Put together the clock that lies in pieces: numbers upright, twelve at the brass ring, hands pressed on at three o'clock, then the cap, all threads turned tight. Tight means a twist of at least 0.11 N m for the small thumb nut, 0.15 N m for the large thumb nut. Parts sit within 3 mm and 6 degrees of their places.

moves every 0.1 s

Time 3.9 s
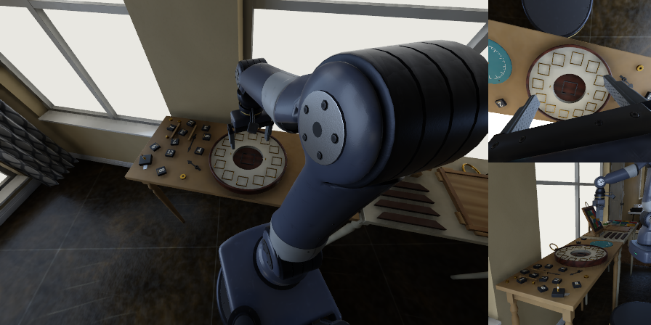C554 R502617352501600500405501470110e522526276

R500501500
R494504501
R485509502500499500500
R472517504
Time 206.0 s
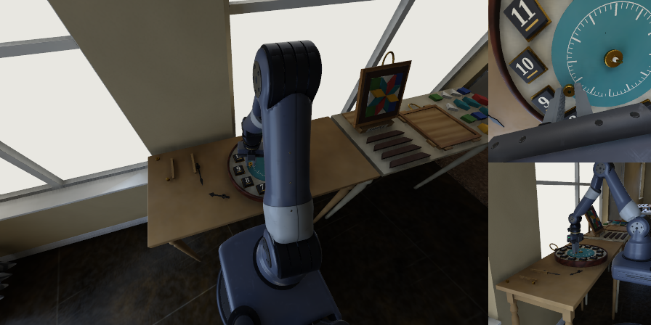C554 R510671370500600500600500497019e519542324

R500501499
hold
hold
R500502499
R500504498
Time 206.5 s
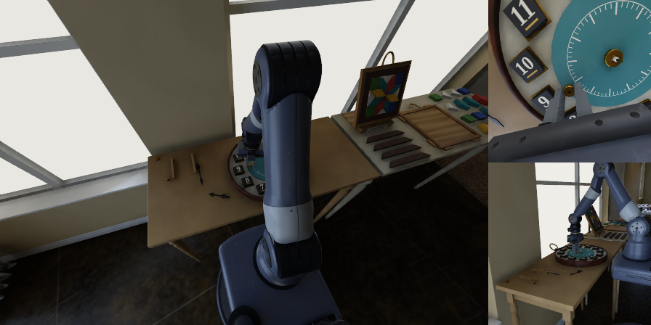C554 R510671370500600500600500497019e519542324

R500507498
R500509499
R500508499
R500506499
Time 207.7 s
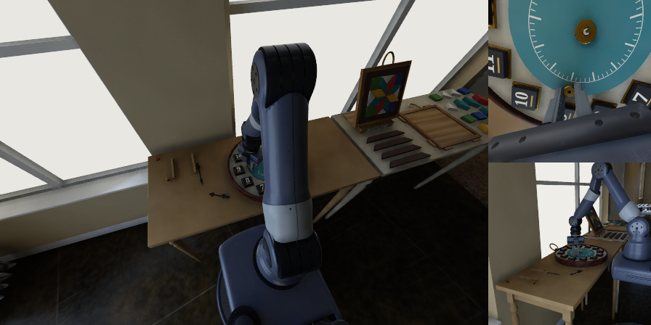C554 R509674369499600500566500425019e518543327

R501501499500559500500
R501501499500560500500
R502501499499561500500
R502501499499560500500
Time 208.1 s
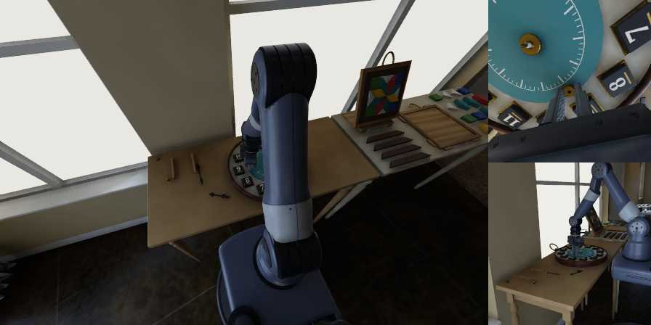C554 R509674369499600501484501401019e518543326

R502501498499560500500
R502501498499559500500
R501501498499559500500
R501501498498560500500
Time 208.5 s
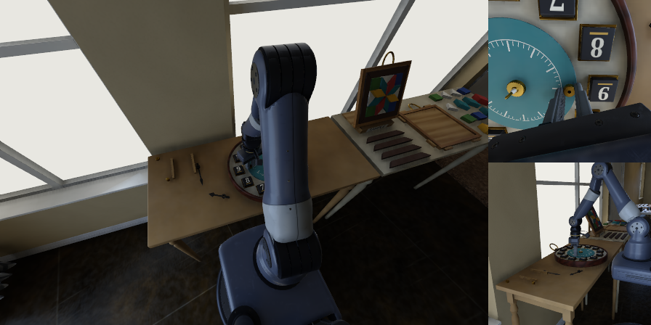C554 R510674370500600501413501451019e518543326

R501501498498560500500
R501501498499560500500
R501501497499560500500
R501501497499560500500
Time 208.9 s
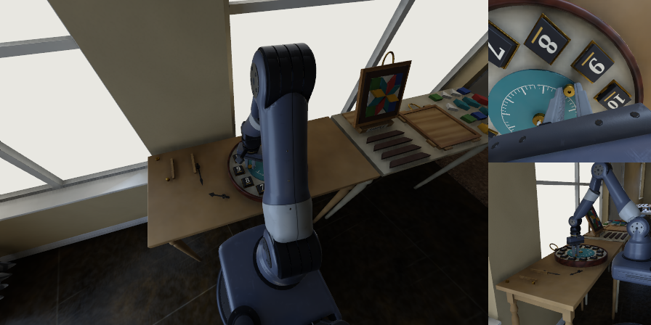C554 R510675370501600501404500527019e518544327

R500501497499561500500
R500501498499560501500
R500501498499560501500
R500501498499560500500
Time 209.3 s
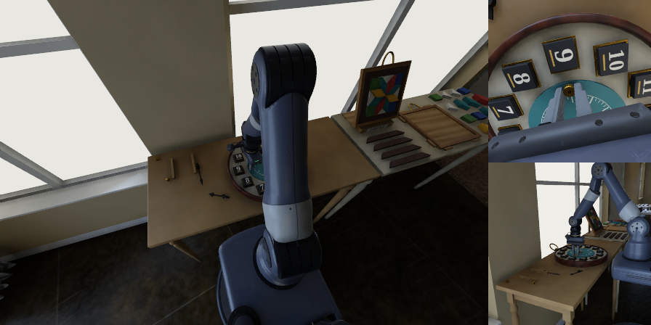C554 R510675369500600500471500596019e518544327

R500501498500560500500
R499500498500559500500
R499500499499559500500
R499500499499559500500
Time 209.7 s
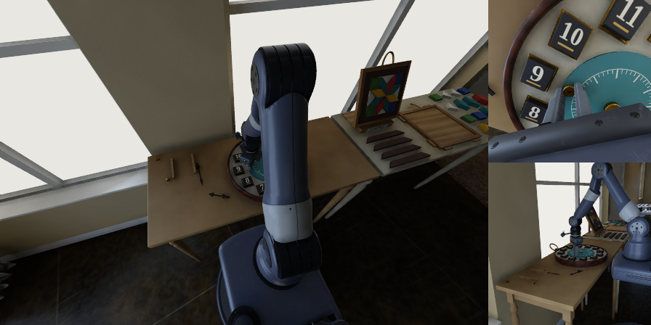C554 R510675369500600500557500582019e518544327

R500500499500556500500
R500500499500535501500
R500500500500513501500
hold
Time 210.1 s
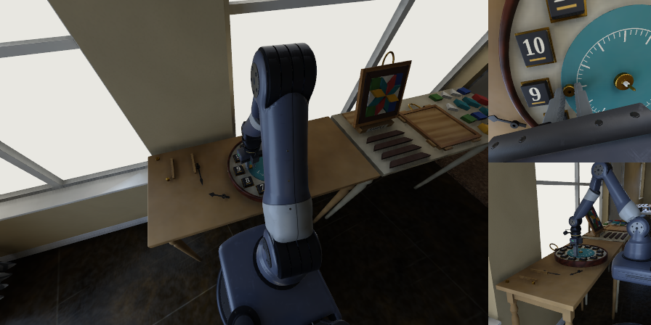C554 R510675369500600500591500541019e518544327

hold
R500500500500500500510
R500500500500500500508
hold
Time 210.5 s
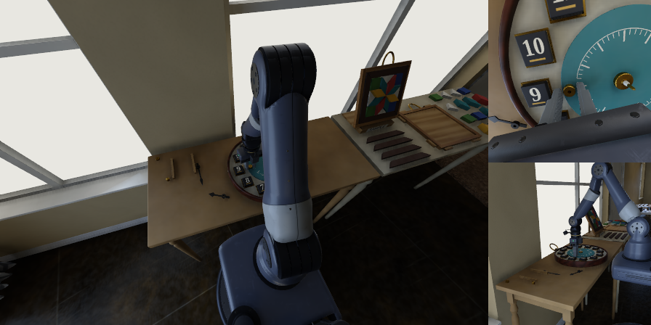C554 R510674369500600500591500541028e518543326

hold
R500501499500496500500
R500501499500477500500
R500501500500456500500
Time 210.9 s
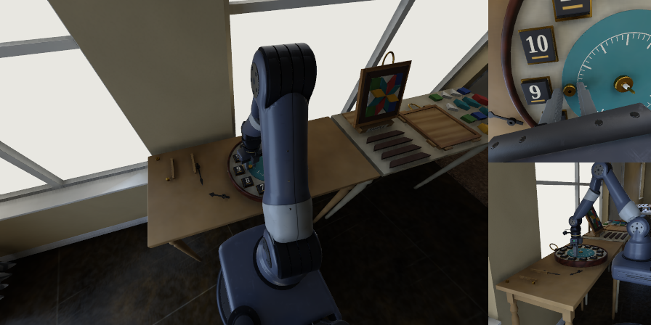C554 R510674369500600500584500554027e518543326

R500501500500446500500
R500501500500445500500
R501501500500445500500
R501501500500445500500
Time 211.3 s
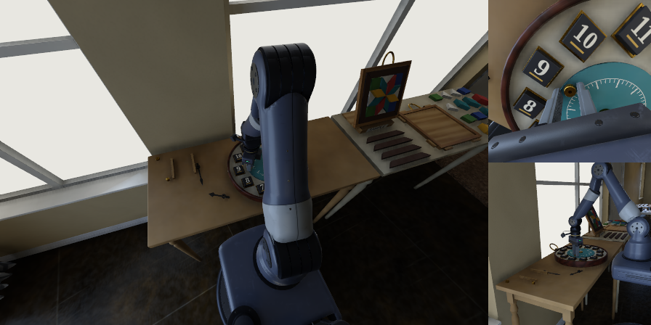C554 R510674369501600500518500598027e518544327

R500501499500445501500
R500501499500445501500
R500500500500445500500
R500500500501445500500
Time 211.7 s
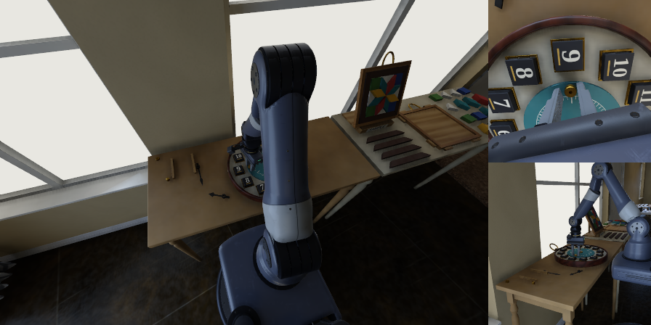C554 R510674369500600500440500580027e518543327

R500501500501444500500
R501501500500444500500
R500501500500445500500
R500501500500445500500
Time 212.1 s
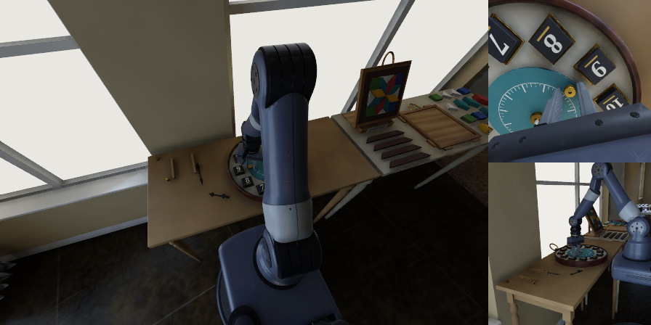C554 R510674369500600500400500509027e518543326

R500501499500445500500
R501500499500444500500
R501500500501445500500
R500501500501445500500
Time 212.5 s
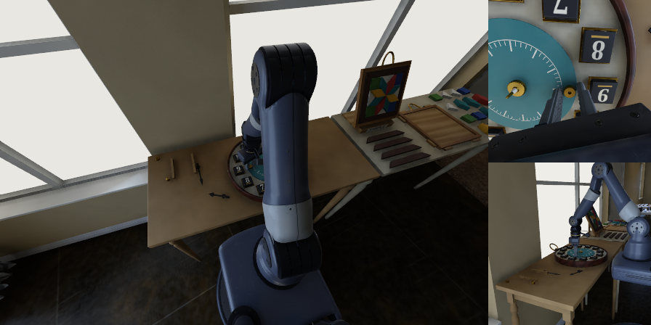C554 R510674369500600500427500432027e518543326

R500501500500445500500
R500501500500445500500
R500501500500445500500
R500501499501445500500
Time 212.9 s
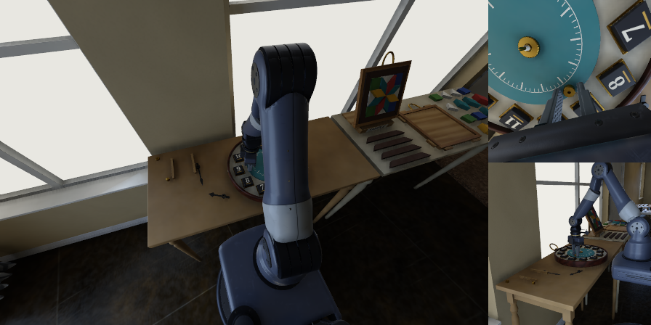C554 R510674369500600500502500400027e518543327

R500500500501445500500
R501500500500445500500
R501501500500445500500
R500501500501444500500
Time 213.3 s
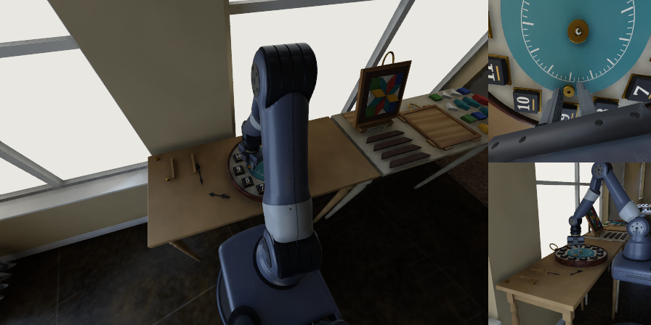C554 R510674369500600500575500433027e518543326

R500501499501445500500
R500501499500449500474
R500501500500469500500
R500501500500489500500
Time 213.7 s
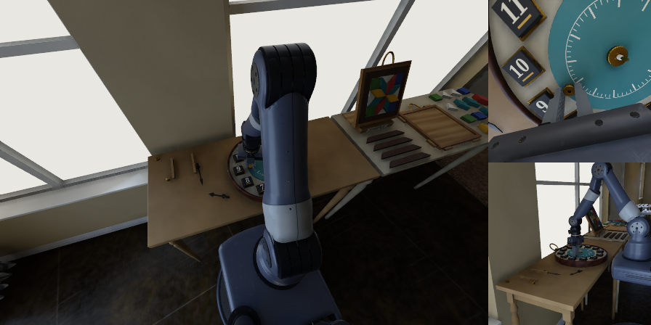C554 R510674369500600500600500496019e518543326

hold
R500501500500504500500
R500501500500525500500
R500500500500547500500
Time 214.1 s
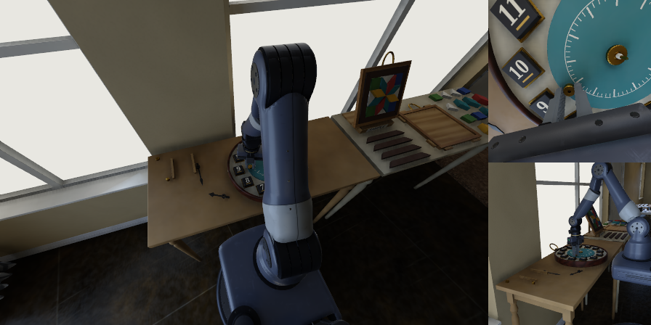C554 R510674369500600500598500483018e518543326

R501500500500558500500
R501500500500559500500
R501500500500559500500
R501500499499560500500
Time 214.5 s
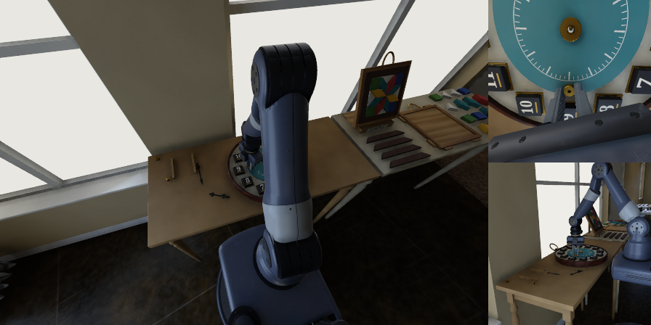C554 R509674369500600500548501412018e518543326

R501500499499559500500
R502500499499559500500
R502500499499559500500
R502500498499559500500
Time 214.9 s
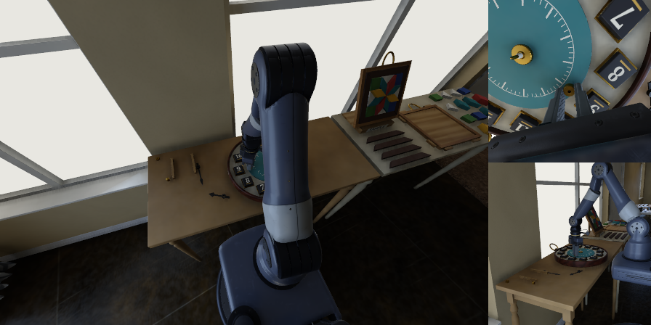C554 R509674369499600501462501408018e518543326

R502500498499559500500
R501500498499559500500
R501500498498559500500
R501500498498559500500
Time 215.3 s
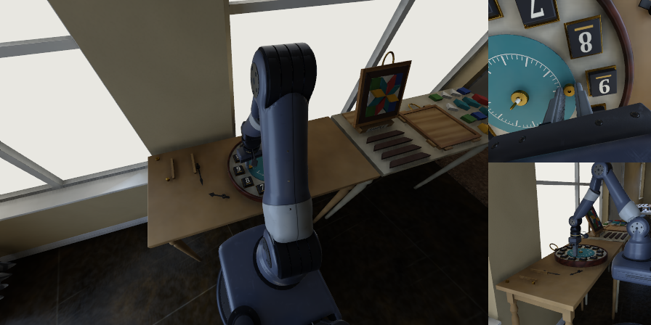C554 R510674370500600501404501472018e518543326

R501500497499559500500
R501500497499559500500
R501500497499560501500
R500500497499560501500
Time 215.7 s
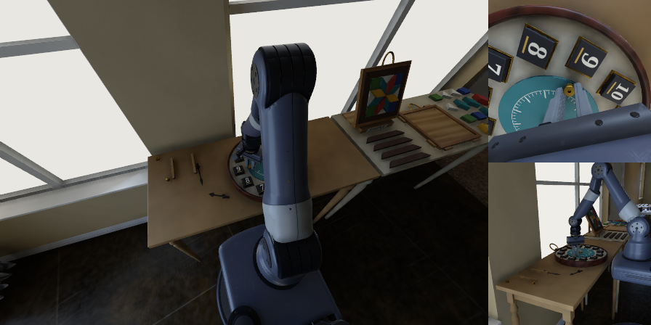C554 R510674370500600501418500558018e518543326

R500500498499559500500
R500500498499559500500
R500500498499559500500
R499500498499558500500
